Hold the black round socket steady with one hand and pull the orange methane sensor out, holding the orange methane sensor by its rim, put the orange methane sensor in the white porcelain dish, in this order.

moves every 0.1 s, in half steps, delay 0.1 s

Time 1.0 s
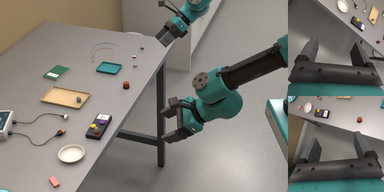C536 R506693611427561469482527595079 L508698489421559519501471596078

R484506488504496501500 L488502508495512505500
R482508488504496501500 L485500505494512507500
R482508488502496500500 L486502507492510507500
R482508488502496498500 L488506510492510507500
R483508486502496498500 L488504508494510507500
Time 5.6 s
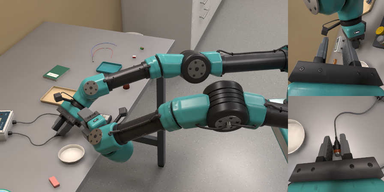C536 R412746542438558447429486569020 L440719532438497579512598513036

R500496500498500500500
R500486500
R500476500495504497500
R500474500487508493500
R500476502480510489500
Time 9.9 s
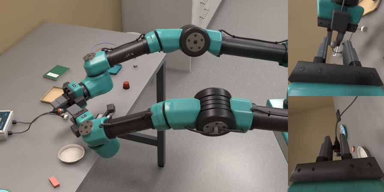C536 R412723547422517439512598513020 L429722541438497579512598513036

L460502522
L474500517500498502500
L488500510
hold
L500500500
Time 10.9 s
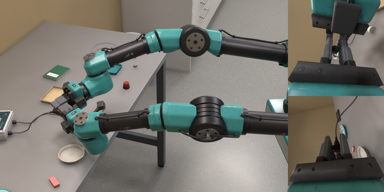C536 R412723547422517439512598513020 L420722546438497578511599513019

hold
hold
L506500499
L512498501
L520496500
L528496502
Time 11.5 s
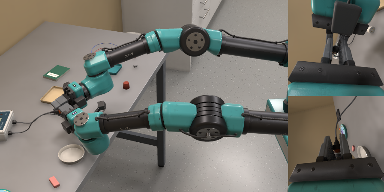C536 R413723547423517439512598513020 L421722546438497578511599513018

L527496500
L521498498
L513500499
hold
hold
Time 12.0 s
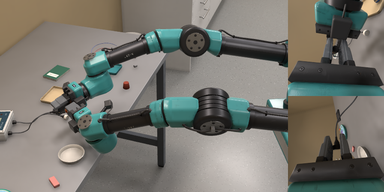C536 R412723547422517439512598513020 L427721546438497578511599513018

L500500502
hold
hold
L506500491500500498500
L512500482501500496500
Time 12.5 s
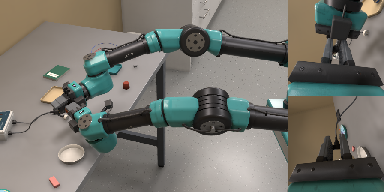C536 R412723547422517439512598513020 L427722546438497578511599513018

R500502500503498503500 L516502475501500488500
R500504500509496504500 L514502472503500478500
R500504498515494507500 L510502472504498470500
R501506496518492510500 L508502473506496464500
R501510496522490511500 L505504477506494462500
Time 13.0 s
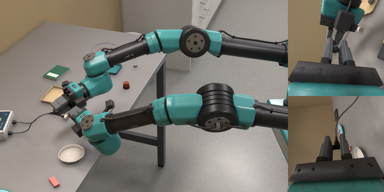C536 R412724547424519438507597522020 L431722539438506578529594516018

R501512496528486512500 L503502476506494464500
R499512494530486515500 L505504478506492464500
R499512494530486515500 L503502478506490464500
R501512494530486515500 L502500480506488464500
R501512496530486515500 L502502480505486466500
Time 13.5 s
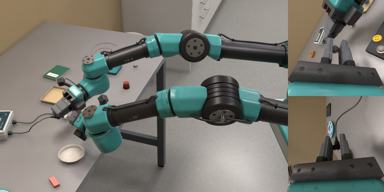C536 R412727545429526435490588546020 L432723533437522574557578525018

R501514496529486517500 L502500480507484467500
R501512496529486517500 L500502482507484467500
R501512496530486515500 L499500484507482469500
R499512496530486515500 L500502482508480471500
R498512498530486515500 L498502481508478471500
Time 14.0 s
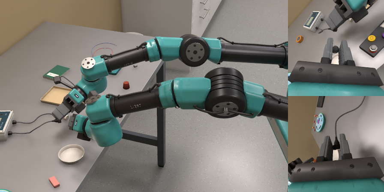C536 R412731544434534434471570566020 L432723528435537567573556540018

R501514496530486515500 L498502483508478471500
R501512496532486515500 L498500483510478473500
R501512496530486515500 L498502483511476476500
R501512496530484515500 L499504485511474476500
R500514498530484515500 L497506485511474478500
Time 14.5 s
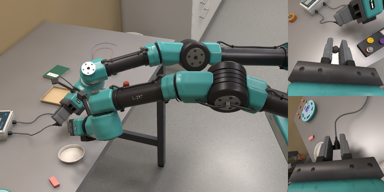C536 R412734543437543436454547576020 L432724523433546558574534558018

R499514496530486515500 L498508483511474478500
R498512498529486517500 L497512485512474480500
R500514498531486517500 L497514487512474480500
R500516498530486515500 L497520487512474480500
R499518496530486515500 L498532489512476484500
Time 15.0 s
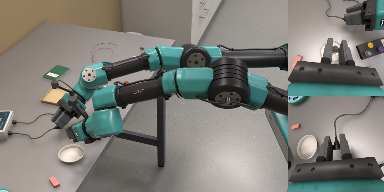C536 R412738543438552441437513577020 L431727519430555547561510579018

R499522496530486515500 L498542489509480486500
R498520498526488512500 L498538491504488491500
R500522500520490511500 L498528498501496494500
R500524500513494507500 L500516500
R500522500505498503513
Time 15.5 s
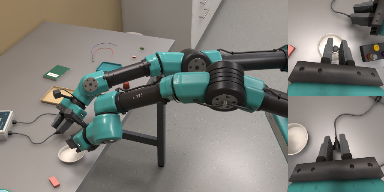C536 R412744542438558447429488569020 L430736517431559541551500586018

R500514500
hold
hold
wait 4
R500498500
R503494503502500498500
